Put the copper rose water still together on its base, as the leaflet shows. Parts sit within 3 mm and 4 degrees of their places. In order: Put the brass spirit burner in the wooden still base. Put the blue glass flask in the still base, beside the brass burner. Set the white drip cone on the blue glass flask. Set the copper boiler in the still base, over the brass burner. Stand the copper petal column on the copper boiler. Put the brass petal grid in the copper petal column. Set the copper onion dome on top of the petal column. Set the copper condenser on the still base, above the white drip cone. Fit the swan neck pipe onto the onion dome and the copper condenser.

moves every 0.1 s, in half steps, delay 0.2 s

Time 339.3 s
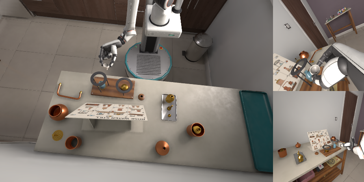C569 R451705374492530405400501509020t521537676i522594678m509564589r486561579l469560572e508588445

R488504439
R497500441
R498500455
R500498477
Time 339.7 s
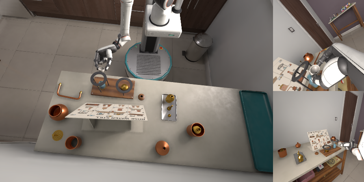C569 R448706362493525403400500507020t521537676i522594678m509564589r486561579l469560572e504595439

R502498493
hold
hold
hold
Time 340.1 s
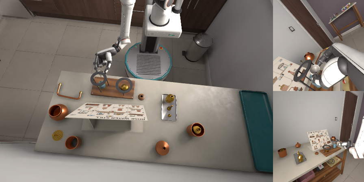C569 R447706360492525404400500508020t521537676i522594678m509564589r486561579l469560572e505596438

hold
hold
R504498499
hold
R502498501
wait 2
R501496498
R500496494
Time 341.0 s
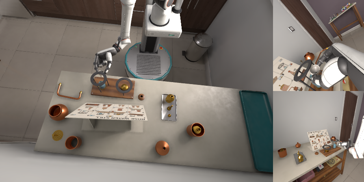C569 R448706360492526404400500508020t521537676i522594678m509564589r486561579l469560572e506596438

R502496491
R502496491
R500496492500502500500
R500496492
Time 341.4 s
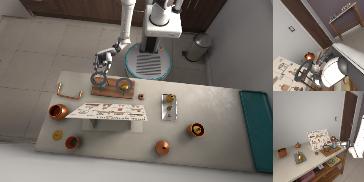C569 R448706359492525404400500508020t521537676i522594678m509564589r486561579l469560572e506595437

R500496492
R499496490
R501496489
R502498491
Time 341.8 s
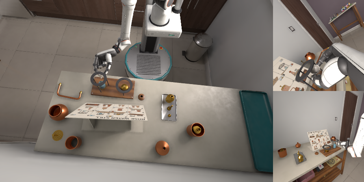C569 R447706356491525404400500509020t521537676i522594678m509564589r486561579l469560572e507595436

R500498492
R500498492
R502498491
R502498491
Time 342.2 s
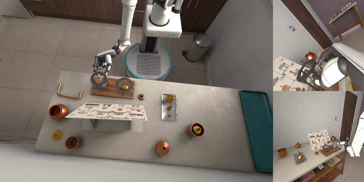C569 R447705354491526404400500509020t521537676i522594678m509564589r486561579l469560572e508596435

R500498492
R500498492
R500498492502500499500
R499498490
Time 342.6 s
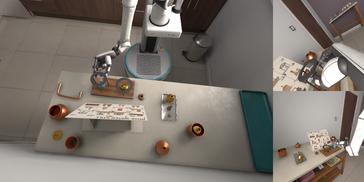C569 R447705351491525404400500509020t521537676i522594678m509564589r486561579l469560572e508596434

R499500490506500500500
R502502493513500501500
R502500493518500499500
R500496492524500498500
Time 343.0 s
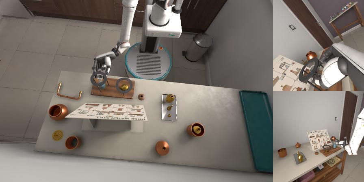C569 R447706349491530405400499509020t521537676i522594678m509564589r486561579l469560572e510595434

R500496492528500497500
R502496491526500497500
R502500491522500498500
R500502494516500500500
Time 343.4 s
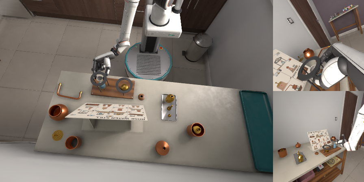C569 R447707347492548412400500509020t521537676i522594678m509564589r486561579l469560572e515589437

R501502498510500499500
hold
hold
hold
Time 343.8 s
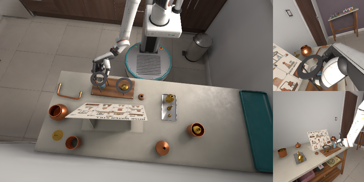C569 R447708347493555417400500509020t521537676i522594678m509564589r486561579l469560572e517587437

Rt501505499i501495499
R501498502t500501500i500499500
Rt500499500i500501500
R501498504t500498500i500501500
